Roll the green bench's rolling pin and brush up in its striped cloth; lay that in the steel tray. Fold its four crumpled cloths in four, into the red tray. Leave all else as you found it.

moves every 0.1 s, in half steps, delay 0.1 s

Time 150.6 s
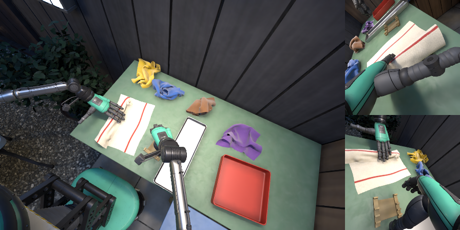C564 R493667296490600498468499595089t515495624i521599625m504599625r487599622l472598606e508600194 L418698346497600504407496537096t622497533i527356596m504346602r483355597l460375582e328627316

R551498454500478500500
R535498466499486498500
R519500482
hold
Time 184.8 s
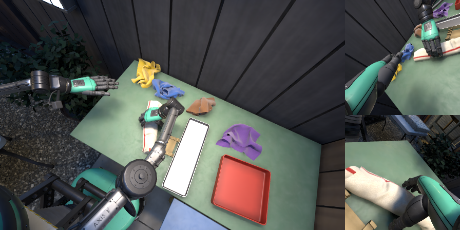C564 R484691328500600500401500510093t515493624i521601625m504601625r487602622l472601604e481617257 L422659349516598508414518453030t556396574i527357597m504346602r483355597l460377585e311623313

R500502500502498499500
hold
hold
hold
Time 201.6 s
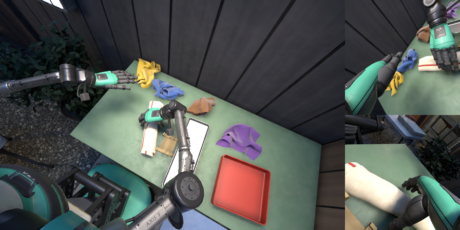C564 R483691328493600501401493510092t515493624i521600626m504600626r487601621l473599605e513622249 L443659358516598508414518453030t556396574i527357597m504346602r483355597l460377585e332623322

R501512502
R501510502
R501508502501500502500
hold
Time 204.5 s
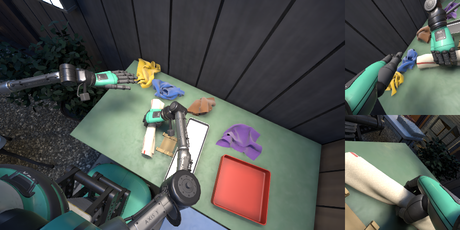C564 R483694328491600501401491510020t516530623i521566625m504563624r488566621l472572609e511623250 L443659358516598507414518453030t556396574i527357597m504346602r483355597l460377585e332623322

Rt500505499i500494499m500499500
Rt500503500i500495499
Rt500502500i500496499r500501500
Rt500501500i500497499m500500501
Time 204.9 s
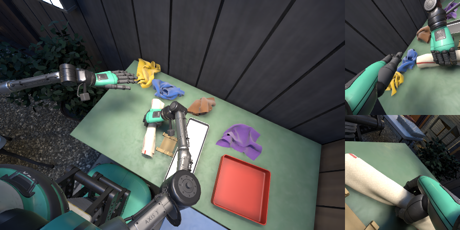C564 R483694328491600501401491510022t515527624i521565625m504563625r488566621l472572609e511623250 L443659358516598507414518453030t556396574i527357597m504346602r483355597l460377585e332623322

Rt500501500i500498500
R500496500t500501500
R500492500t500501500r500501500
R500486500
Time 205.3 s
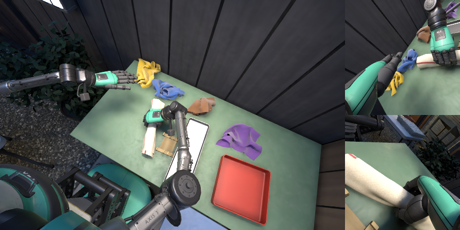C564 R483693328491600501401491510024t515526624i521565626m504563626r488567621l472572609e511623250 L443659358516598507414518453030t556396574i527357597m504346602r483355597l460377585e332623322

R500480500
R499476498r500501500
R497472499
R498472501
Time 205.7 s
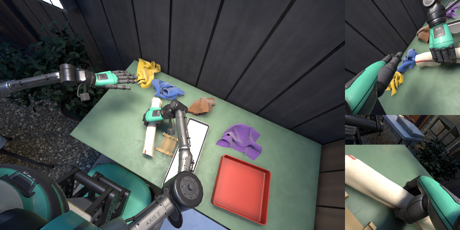C564 R483690328491600501401491510024t515525624i521565626m504563626r488568621l472571609e512622249 L443659358516598507414518453030t556396574i527357597m504346602r483355597l460377585e332623322

R498474501500498500500r500501500
R499482498
R499486498t500502500
Rr500501500
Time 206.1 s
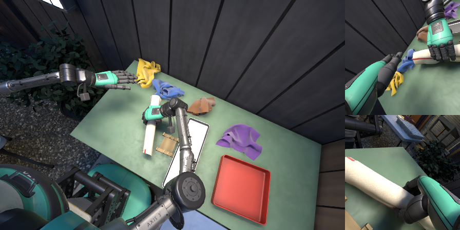C564 R483685328491600501401491509024t515525624i521565626m504563626r488569621l472571609e514621249 L443659358516598507414518453030t556396574i527357597m504346602r483355597l460377585e332623322

R500494500
hold
hold
Rr500501500
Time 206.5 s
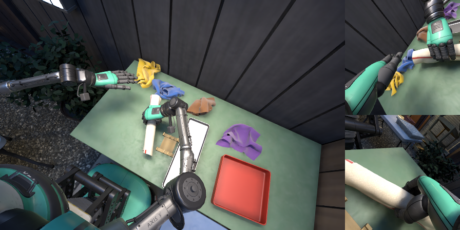C564 R483685328491600501401491509025t515524625i521565626m504563626r488570621l472571609e514620248 L443659358516598507414518453030t556396574i527357597m504346602r483355597l460377585e332623322

hold
hold
hold
hold
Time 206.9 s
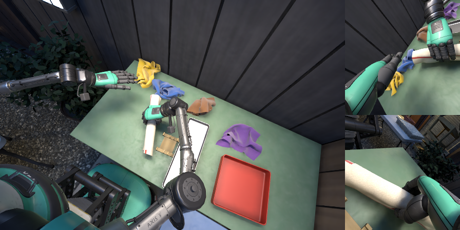C564 R483685328491600501401491509025t515524625i521565626m504563626r488571621l472571609e514620248 L443659358516598507414518453030t556396574i527357597m504346602r483355597l460377585e332623322

hold
Rt501508499i500495499m500498499
Rt501514497i500492498m500496498r500499500l500499500
Rt502519495i500489497m500495498
Ri499488497
Rr500499500
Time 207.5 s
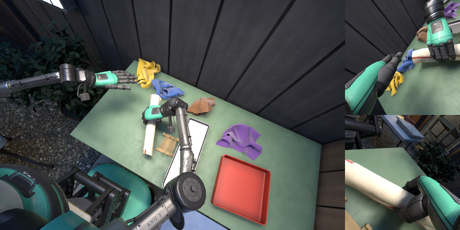C564 R483685328491600501401491509022t515527624i521565626m504562625r488570621l472571609e514620248 L443659358516598507414518453030t556396574i527357597m504346602r483355597l460377585e332623322

hold
Rr500499500
Rr500499500l500499500
Rr500499500
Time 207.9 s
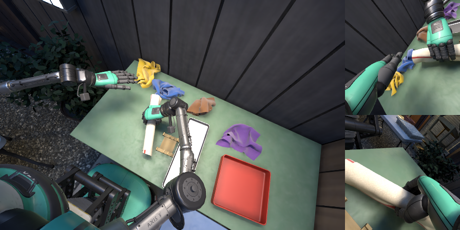C564 R483685328491600501401491509021t516528624i521566626m504561625r488569621l472571609e514620248 L443659358516598507414518453030t556396574i527357597m504346602r483355597l460377585e332623322

Rr500499500
Rr500499500
Rr500499500
hold
R500494500497500499500r500499500
R500490500494502499500
R498484501492502496500r500499500
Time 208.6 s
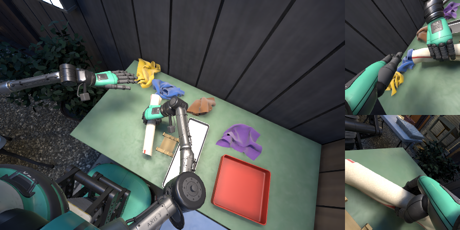C564 R483684328491600500401491510021t516528624i521566626m504561625r488567621l472571609e514620249 L443659358516598507414518453030t556396574i527357597m504346602r483355597l460377585e332623322

R500480500489502495500
R500474500485502496500r500499500
R500474500482502495500
R500474500483502492500r500499500
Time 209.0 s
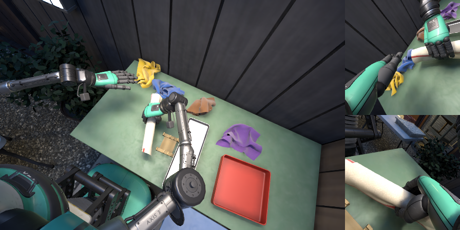C564 R483680328494599491401495512021t516528624i521566626m504561625r488566621l472571609e513618251 L443659358516598508414518453030t556396574i527357597m504346602r483355597l460377585e332623322

R503478498483502492500
R505480497485504496500
R507486493489506498500r500499500
R518488483493508497500e515488487
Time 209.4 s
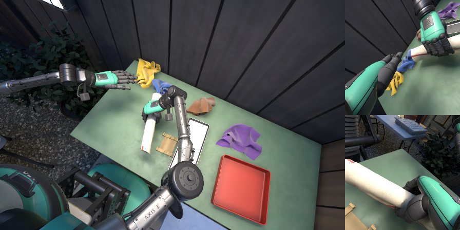C564 R484676327497598480401500515021t516528624i521566626m504561625r488565621l472571609e512616255 L443659358516598507414518453030t556396574i527357597m504346602r483355597l460377585e332623322

R530490473497510499500e527488469
R543490464500512500500r500499500
R552490455500512500500
R558490451500512500500
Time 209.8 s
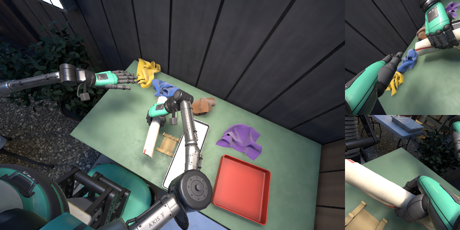C564 R491675321497598479402501522021t516528624i521566626m504561625r488564621l472571609e517614250 L443659358516598507414518453030t556396574i527357597m504346602r483355597l460377585e332623322

R563492447498512501500r500499500
R563494447498512501500
R563494450500512500500
R559496455500512500500r500499500
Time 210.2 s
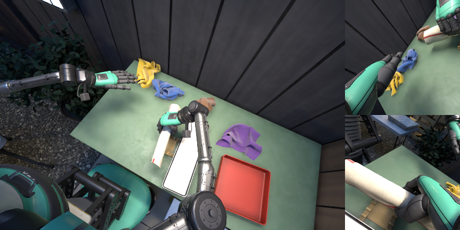C564 R502674312495598479404501529021t516528624i521566626m504561625r488563621l472571609e523612237 L443659358516598507414518453030t556396574i527357597m504346602r483355597l460377585e332623322

R553496461500510500500e516484460
R547498466500508500500
R542502469500506500500r500499500
R540506470498504501500
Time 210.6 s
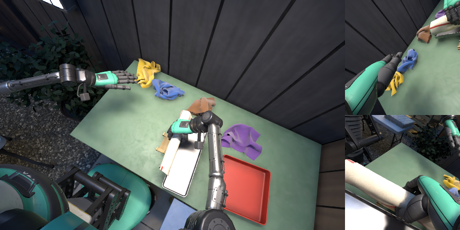C564 R514673302493598480407501537021t516528624i521566626m504561625r488563621l472571609e527610228 L443659358516598507414518453030t556396574i527357597m504346602r483355597l460377585e332623322

R540508473498504501500
R538512474499504498500r500498500
R538516474499504498500
R536516475
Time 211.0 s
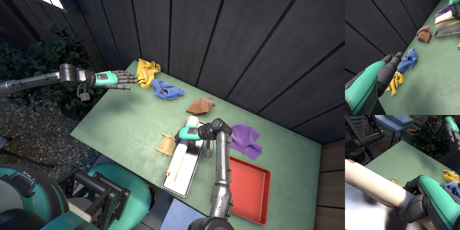C564 R523676297493598479408501539021t516528624i521566626m504561625r488562622l472571609e527609224 L443659358516598507414518453030t556396574i527357597m504346602r483355597l460377585e332623322

R533518478500504500500r500498499
R531520481l500499500
R528518484500504500500
R521514488
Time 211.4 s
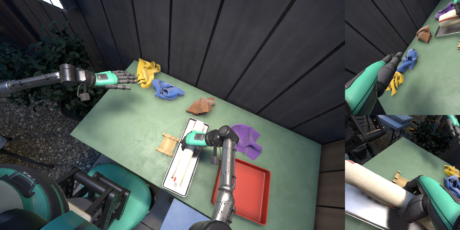C564 R530680292492598479409501542021t516528624i521566626m504561625r488562621l472571609e527610222 L443659358516598508414518453030t556396574i527357597m504346602r483355597l460377585e332623322

R514510493l500499500
R507504496
R502500499
hold
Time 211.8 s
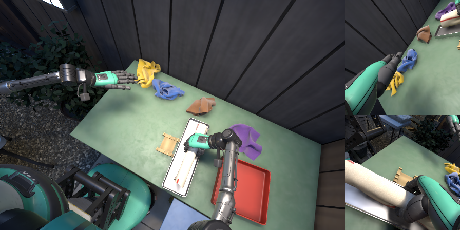C564 R532682291491597479409501542020t516528624i521566626m504561625r488562621l472570609e527611222 L443659358516598507414518453030t556396574i527357597m504346602r483355597l460377585e332623322

hold
hold
hold
hold
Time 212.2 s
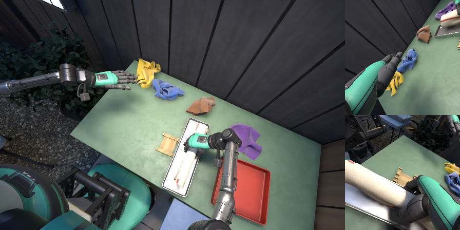C564 R532683291492597479409501542020t516528624i521566626m504561625r488562621l472570609e527611222 L443659358516598507414518453030t556396574i527357597m504346602r483355597l460377585e332623322

hold
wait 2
R500498500500502500500
hold
hold
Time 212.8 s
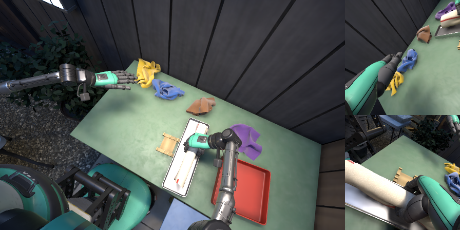C564 R532683291492597479410501543020t516528624i521566626m504561625r488562621l472570609e527611222 L443659358516598507414518453030t556396574i527357597m504346602r483355597l460377585e332623322

hold
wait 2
R502500499
R504504502500498500500
R505508504
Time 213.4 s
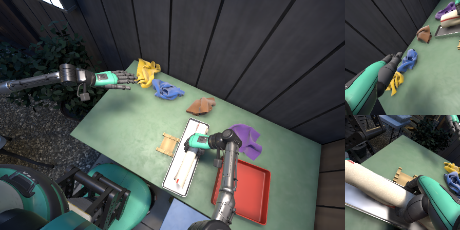C564 R532683291491597479410501543020t516528624i521566626m504561625r488562621l472570609e527611222 L443659358516598508414518453030t556396574i527357597m504346602r483355597l460377585e332623322

R506510505502496499500
R507514503
R504516502502496499500
R499516503
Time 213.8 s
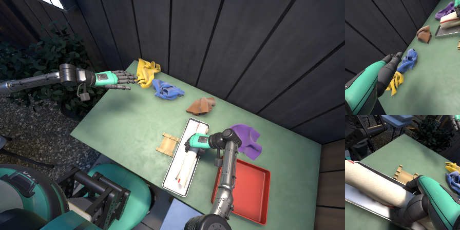C564 R534686292492598480409501541020t516528624i521566626m504561625r488562621l472570609e526612225 L443659358516598507414518453030t556396574i527357597m504346602r483355597l460377585e332623322

R498516504l500499500
R495516503
R494514502
R494510502
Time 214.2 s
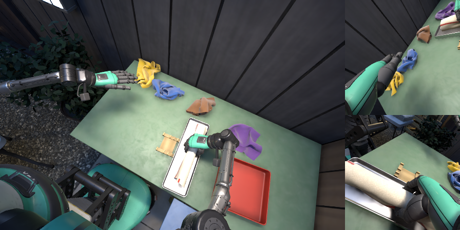C564 R533690292493598480408501540020t516528624i521566626m504561625r488561621l472570609e525614227 L443659358516598507414518453030t556396574i527357597m504346602r483355597l460377585e332623322

R494506502
Rt499501500i500497499m500501500r500497501l500495500
Rt500508498i500493498m500499499r500496501l500489500
Rt501515496i500490497m500497499
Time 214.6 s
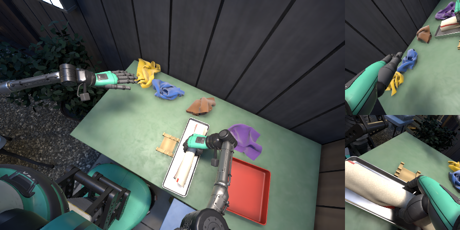C564 R532691293493598480408501540021t516527624i521566626m504561625r488561621l472569609e525615227 L443659358516598507414518453030t556396574i527357597m504346602r483355597l460377585e332623322

R500498500t501518495i500489497m500496499
Rl501497499
Rl502496499
R497500502e502496506
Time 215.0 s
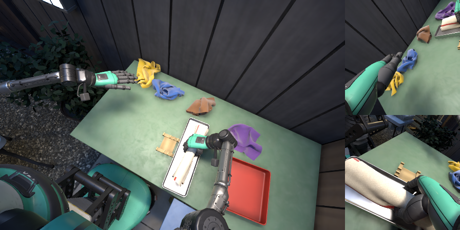C564 R532691293493598480408501540020t518527624i521565625m504558624r488557622l471563610e525615227 L443659358516598507414518453030t556396574i527357597m504346602r483355597l460377585e332623322

R493504504l501497499e501496504
R492506503
R492506503
R495506503499498503500l501498500
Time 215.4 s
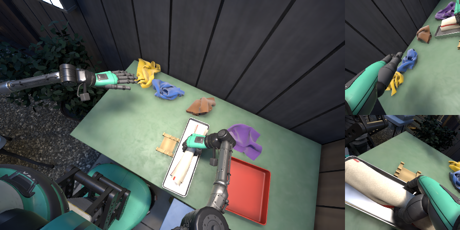C564 R531692293493598480408501540019t518527624i521565625m504558624r488557622l472563609e525615228 L443659358516598507414518453030t556396574i527357597m504346602r483355597l460377585e332623322

R495508503
R497508502500500500500
R500498500500500500500
hold
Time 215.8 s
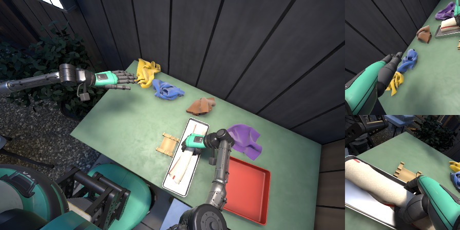C564 R530693294492598480408500540018t517528624i521564625m504558624r488557622l472563610e524616229 L443659358516598508414518453030t556396574i527357597m504346602r483355597l460377585e332623322

hold
hold
hold
hold
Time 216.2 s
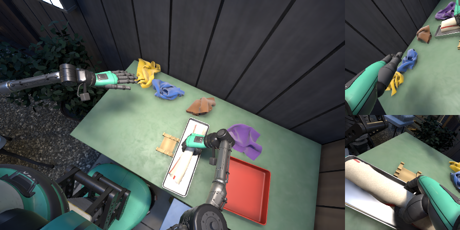C564 R531693294491598480408500539017t517529624i521564625m504558624r488557622l472563610e524616229 L443659358516598507414518453030t556396574i527357597m504346602r483355597l460377585e332623322

hold
hold
hold
hold
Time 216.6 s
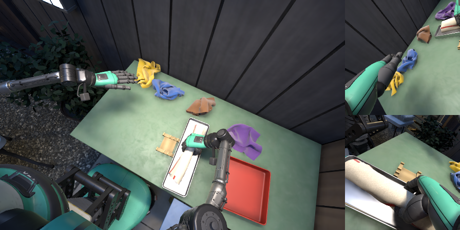C564 R531693294492598480408500539018t517529624i521564625m504558624r488557622l472563610e524616229 L443659358516598507414518453030t556396574i527357597m504346602r483355597l460377585e332623322

hold
hold
hold
hold
R496498501
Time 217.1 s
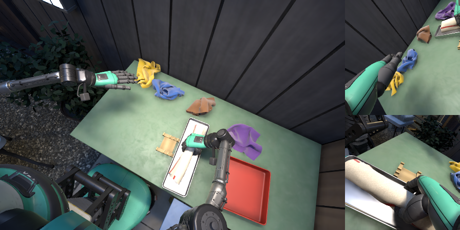C564 R531693294492598480408500539018t517529624i521564625m504558624r488557622l472563610e524616229 L443659358516598507414518453030t556396574i527357597m504346602r483355597l460377585e332623322

R493498500
R491498501499502498500
R489498502
R486498505500502500500
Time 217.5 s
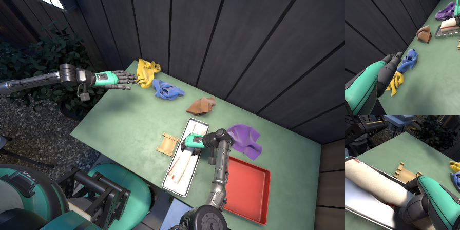C564 R529693294492598480408501540018t517528624i521564625m504557624r488557622l472563610e524616229 L443659358516598507414518453030t556396574i527357597m504346602r483355597l460377585e332623322

R485498506500502500500
R485498506500504500500
R483498504
R483498504
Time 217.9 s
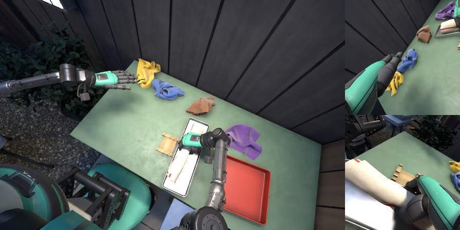C564 R526693295492598480409501542018t517528624i521564625m504557624r488557622l472563610e524616228 L443659358516598507414518453030t556396574i527357597m504346602r483355597l460377585e332623322

R482498505502502499500
R485498506
R486498505500502500500
R491498504
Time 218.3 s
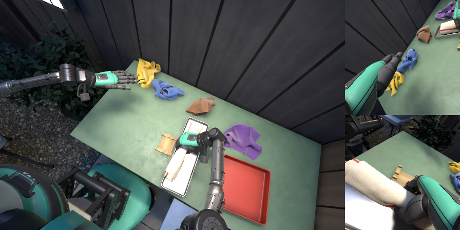C564 R523693296492598480410501543017t517528624i521564625m504557624r488557622l472563610e525616226 L443659358516598508414518453030t556396574i527357597m504346602r483355597l460377585e332623322

R492498503500502500500
hold
hold
hold
hold
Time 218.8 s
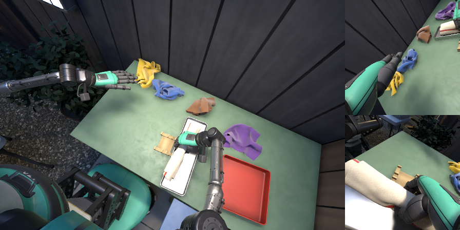C564 R522693297492598480410501544017t517528624i521564625m504557624r488557622l472563610e525616226 L443659358516598508414518453030t556396574i527357597m504346602r483355597l460377585e332623322

hold
hold
hold
hold
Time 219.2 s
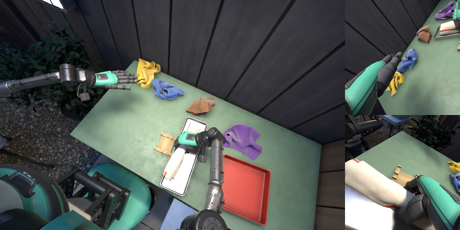C564 R522693297492598480410501544017t517528624i521564625m504557624r488557622l472563610e525616226 L443659358516598508414518453030t556396574i527357597m504346602r483355597l460377585e332623322

hold
R498500497500496500500
R497500492500494500500
R498502489500492500500
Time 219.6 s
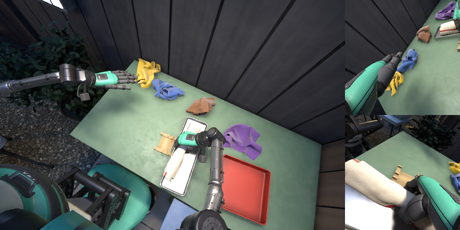C564 R522693296492598480409501542017t517528624i521564625m504557624r488557622l472563610e525616226 L443659358516598508414518453030t556396574i527357597m504346602r483355597l460377585e332623322

R498502489500492500500
hold
hold
hold
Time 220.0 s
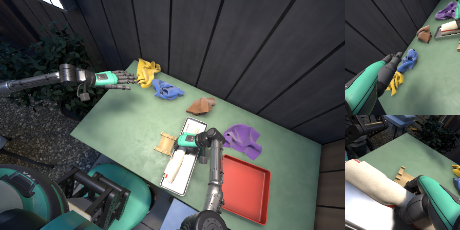C564 R522693295493598480408501539017t517529624i521564625m504557624r488557622l472563610e525616226 L443659358516598508414518453030t556396574i527357597m504346602r483355597l460377585e332623322

hold
R500498500
hold
hold
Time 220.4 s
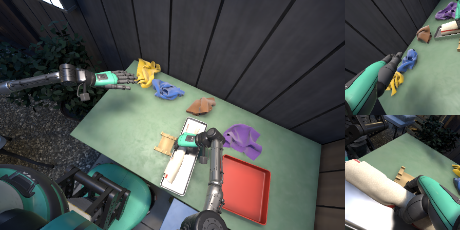C564 R522693295493598480408501539017t517529624i521564625m504557624r488557622l472563610e525616226 L443659358516598507414518453030t556396574i527357597m504346602r483355597l460377585e332623322

hold
R500500500
Rt499513497i500492498m500502500r500502500l500499500
Rt499504499i500499499m500508501r500508500l500505500
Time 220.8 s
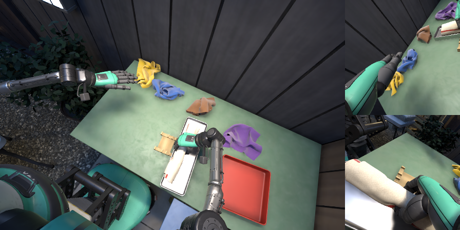C564 R522693295493598480408501539017t517529624i521564625m504557624r488557622l472563610e525616226 L443659358516598508414518453030t556396574i527357597m504346602r483355597l460377585e332623322

Rt498495500i500506500m500512501r500511500l500509500
Rt499493501i500507500m500513502r500508499l500509500
Rt499492501i500507501m500513502r500508500l500507499
Rt500496500i500503500m500510501
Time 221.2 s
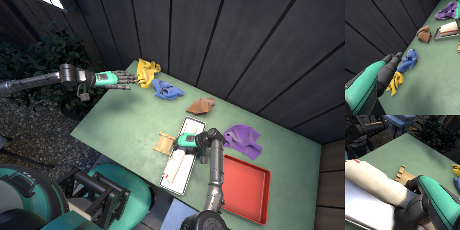C564 R522693295493598480408501539030t515524624i521571625m504568624r488568621l472573610e525616226 L443659358516598508414518453030t556396574i527357597m504346602r483355597l460377585e332623322

Rt500499500m500508501l500501500
Ri500499500m500506501r500502500
hold
Ri500498500
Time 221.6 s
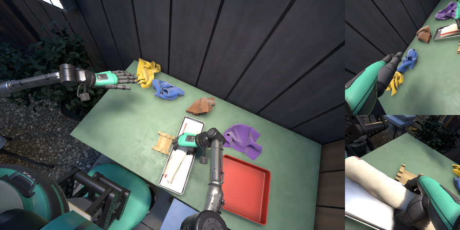C564 R522693295493598480408501539038t515521624i521573626m504573625r488572622l472575609e525616226 L443659358516598508414518453030t556396574i527357597m504346602r483355597l460377585e332623322

Rm500503501
Rt500501500
hold
Rt500500501m500503500r500501500l500501500
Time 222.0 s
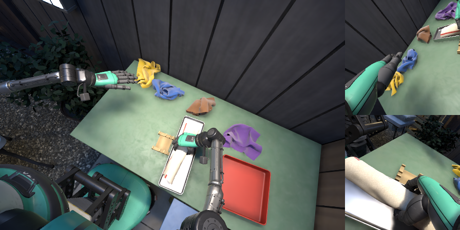C564 R522693295493598480408501539037t515521624i521573626m504574626r488573622l472575609e525616226 L443659358516598508414518453030t556396574i527357597m504346602r483355597l460377585e332623322

Rt500494500i500506500m500509500r500507500l500507500
Rt500492500i500508500m500511500
Ri500507500m500511500
Ri500504500
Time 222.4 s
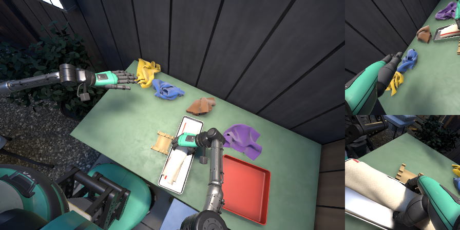C564 R522693295493598480408501539051t515515625i521580626m504580625r488579622l472581610e525616226 L443659358516598508414518453030t556396574i527357597m504346602r483355597l460377585e332623322

Ri500501499
Rt500501500i500499500m500503500
Rt500506500i500498500m500501500r500497500l500497500
Rt501511499i500495500m500498500
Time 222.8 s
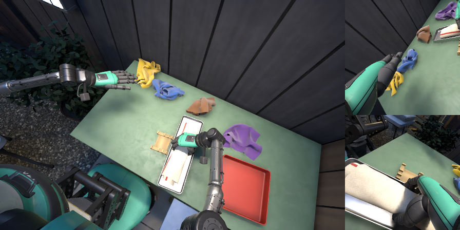C564 R522693295493598480408501539054t515513625i521581625m504583625r488580622l472581610e525616226 L443659358516598508414518453030t556396574i527357597m504346602r483355597l460377585e332623322

Rt501516498i500493500m500496500
hold
Rt500513498r500498500l500498500
Rt500510499r500497500
